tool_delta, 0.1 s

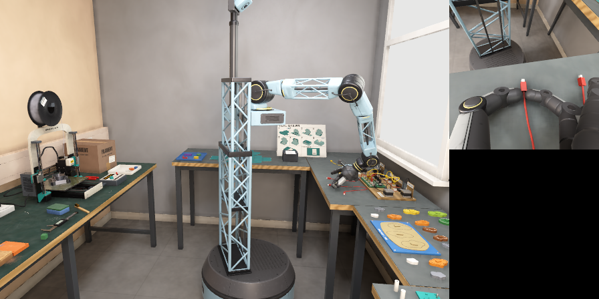R 674 626 1828, -60 71 37, 41 -12 90, 4, tips 0 -15 158, 30 122 159, 0 12 161, -30 124 158. Base. Camera 635, 0 21 98, 100 0 0

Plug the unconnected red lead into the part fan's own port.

R500500501500500500496t500518488i500493506m500470478r500492506 B500500500
